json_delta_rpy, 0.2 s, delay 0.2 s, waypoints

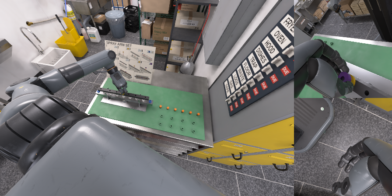R 12 -337 701, -78 0 -63, 63 1 -78, 32, tips 17 23 124, 26 71 125, 6 71 124, -15 71 121. L 392 407 1034, 2 0 -100, 27 96 0, 19, tips 19 -28 123, 25 -62 124, 6 -64 124, -13 -42 57. Base. Head 31 57. Camera 108 37 1619, 47 27 -84, 51 -86 0

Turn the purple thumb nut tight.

{"right": {"position": {"x": 1.3, "y": -0.6, "z": -1.0}, "rotation": {"roll": -0.1, "pitch": -0.1, "yaw": 0.3}, "grip": 0.32, "thumb": {"thumb_x": 0.0, "thumb_y": 0.1, "thumb_z": 0.0}, "index": {"index_x": 0.0, "index_y": -0.2, "index_z": -0.8}, "middle": {"middle_x": 0.0, "middle_y": -0.4, "middle_z": 0.5}, "ring": {"ring_x": -0.3, "ring_y": -0.1, "ring_z": 0.0}}, "left": {"position": {"x": 3.3, "y": -1.9, "z": 0.9}, "rotation": {"roll": 0.1, "pitch": 0.0, "yaw": -25.6}, "grip": 0.05, "thumb": {"thumb_x": -1.4, "thumb_y": -19.9, "thumb_z": -6.1}, "index": {"index_x": -0.9, "index_y": 7.9, "index_z": -2.0}, "middle": {"middle_x": 0.0, "middle_y": 7.5, "middle_z": -2.8}, "ring": {"ring_x": 0.0, "ring_y": -1.0, "ring_z": -1.0}}}
